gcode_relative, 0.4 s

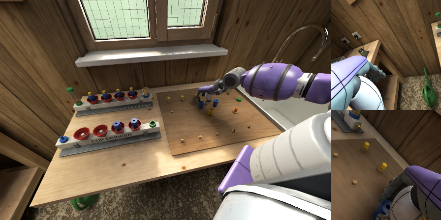R 365 -546 45, -1 1 -100, 99 -14 -1, 19, tips 16 31 124, 24 63 125, 6 66 124, -10 40 63. L 400 361 341, 0 0 -100, -100 0 0, 96, tips 15 12 123, 21 -106 124, 4 -106 125, -13 -107 122. Base. Head -44 44. Camera 147 -57 474, 52 -50 -70, -69 -72 0

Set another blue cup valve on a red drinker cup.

T1 G91 G1 X3.4 Y9.2 Z30.6 A0.0 B0.0 C1.5 S4.1
T1 M100 (thumb) -0.7 -2.6 0.5
T1 M100 (index) 0.3 0.0 0.2
T1 M100 (middle) 0.1 0.3 0.4
T1 M100 (ring) 0.0 0.1 -4.3
